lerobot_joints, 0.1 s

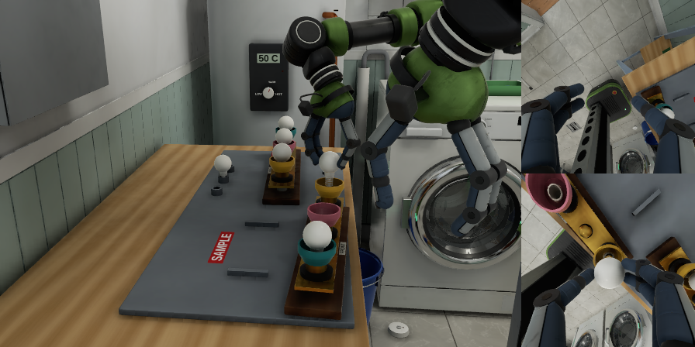R joints -24 0 85 35 -104 63, 364 -29 154, 0 0 -100, 81 -59 0, 36, tips 0 -26 145, 12 27 146, -12 28 146. L joints 66 -7 111 42 -108 91, 277 485 271, 0 0 -100, 81 -59 0, 67, tips 0 43 145, 12 -42 147, -12 -41 147. Torso joints 841. Base. Camera 373 971 470, 12 -94 -33, -99 -13 -1
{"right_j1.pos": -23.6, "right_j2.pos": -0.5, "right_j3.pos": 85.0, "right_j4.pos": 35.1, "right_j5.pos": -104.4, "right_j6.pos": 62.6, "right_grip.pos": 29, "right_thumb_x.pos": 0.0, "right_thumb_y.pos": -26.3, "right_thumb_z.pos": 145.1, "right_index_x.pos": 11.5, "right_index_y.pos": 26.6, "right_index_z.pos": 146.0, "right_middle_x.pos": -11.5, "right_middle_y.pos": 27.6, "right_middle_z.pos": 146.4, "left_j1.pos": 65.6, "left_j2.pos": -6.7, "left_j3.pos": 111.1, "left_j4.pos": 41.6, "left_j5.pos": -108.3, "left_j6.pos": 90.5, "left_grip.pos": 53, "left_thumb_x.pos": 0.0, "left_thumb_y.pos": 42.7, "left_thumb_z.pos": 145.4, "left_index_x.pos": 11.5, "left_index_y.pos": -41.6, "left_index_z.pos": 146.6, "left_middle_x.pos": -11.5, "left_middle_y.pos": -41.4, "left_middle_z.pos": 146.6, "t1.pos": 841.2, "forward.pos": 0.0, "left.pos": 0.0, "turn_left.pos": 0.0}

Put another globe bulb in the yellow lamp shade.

{"right_j1.pos": -23.6, "right_j2.pos": -0.2, "right_j3.pos": 82.3, "right_j4.pos": 34.8, "right_j5.pos": -102.5, "right_j6.pos": 61.2, "right_grip.pos": 17, "right_thumb_x.pos": 0.0, "right_thumb_y.pos": -18.4, "right_thumb_z.pos": 143.1, "right_index_x.pos": 11.5, "right_index_y.pos": 19.9, "right_index_z.pos": 144.2, "right_middle_x.pos": -11.5, "right_middle_y.pos": 21.0, "right_middle_z.pos": 145.5, "left_j1.pos": 65.7, "left_j2.pos": -6.7, "left_j3.pos": 111.1, "left_j4.pos": 41.6, "left_j5.pos": -108.4, "left_j6.pos": 90.5, "left_grip.pos": 54, "left_thumb_x.pos": 0.0, "left_thumb_y.pos": 43.0, "left_thumb_z.pos": 145.4, "left_index_x.pos": 11.5, "left_index_y.pos": -42.0, "left_index_z.pos": 146.7, "left_middle_x.pos": -11.5, "left_middle_y.pos": -41.7, "left_middle_z.pos": 146.6, "t1.pos": 841.2, "forward.pos": 0.0, "left.pos": 0.0, "turn_left.pos": 0.0}
